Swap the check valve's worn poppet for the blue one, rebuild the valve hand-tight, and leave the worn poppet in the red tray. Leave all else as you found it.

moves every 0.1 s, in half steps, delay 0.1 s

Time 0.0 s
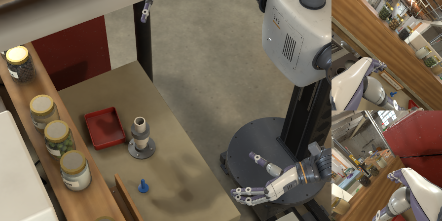C554 R471784551442535426421501562096t515488623i521606624m504606625r487607622l472604602e507786649 L550820432416525549546484587096t515512623i521394624m504394625r487393622l472396602e644873455

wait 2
R501504493498498496500
R504512485497494493500
R508522473494490487500e497500493
R510530463492486482500e496500491
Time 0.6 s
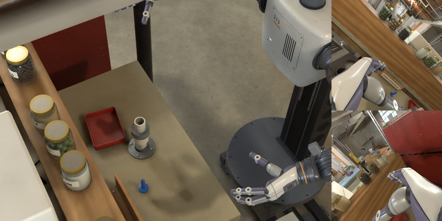C554 R472785548446535424420505559096t515488623i521606624m504606625r487607622l472604602e506786648 L550820432416525549546484587096t515512623i521394624m504394625r487393622l472396602e644873455

R517536453489484476500e494498487
R524544446489482470500e493500484
R532550438484480463500e492500482
R537552431481478456500e491502480
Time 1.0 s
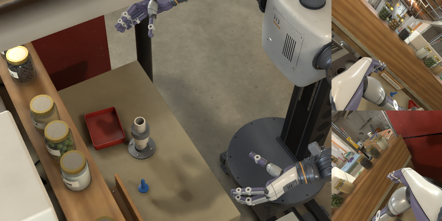C554 R476794538462538416416525549096t515488623i521606624m504606625r487607622l472604602e505786645 L550820432416525549546484587096t515512623i521394624m504394625r487393622l472396602e644873455

R548554426477476449500e489504476
R556554425474478441500e489506476
R565548423471482434500e489504470
R572542420469484426500e488504468
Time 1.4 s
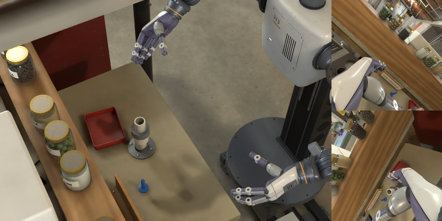C554 R488804522490531405427562528096t515488623i521606624m504606625r487607622l472604602e503787640 L550820432416525549546484587096t515512623i521394624m504394625r487393622l472396602e644873455

R576532420467488421500e488506464
R577520422466494412500e488510464
R573506424465498406500e487512462
R563494424464504400500e489510459
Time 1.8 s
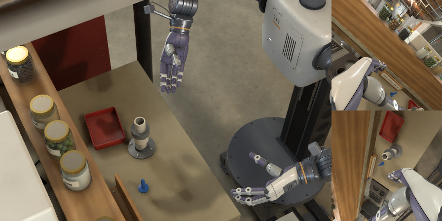C554 R504809505507507400475597505096t515488623i521606624m504606625r487607622l472604602e500788633 L550820432416525549546484587096t515512623i521394624m504394625r487393622l472396602e644873455

R548482426465510395500e488516457
R529476428467518390500e489518455
R507472431468524387500e491518454
R483474433469530385500e491522454
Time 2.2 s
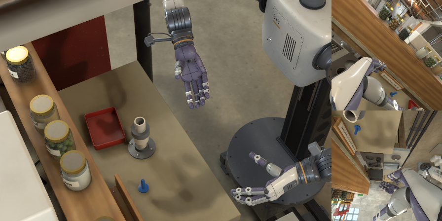C554 R512804490492481402547586479096t515488623i521606624m504606625r487607622l472604602e498790624 L550820432416525549546484587096t515512623i521394624m504394625r487393622l472396602e644873455

R459478437469536385500
R438490444471542384500
R424500453472546388500e496522451
R416510458474550391500e497524453
